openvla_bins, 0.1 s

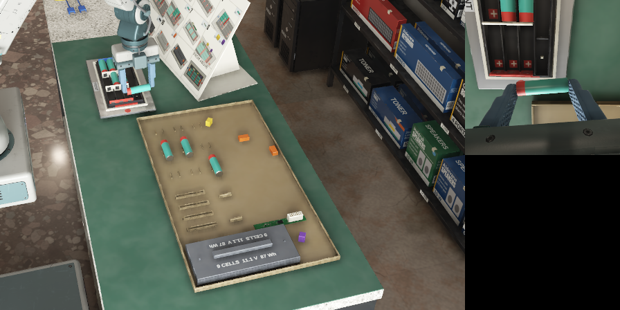R -248 -185 1779, -3 75 66, 92 -24 32, 64. Base. Camera 1105, 4 -76 -65

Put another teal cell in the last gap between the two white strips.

120 123 133 129 105 108 125 128 128 128
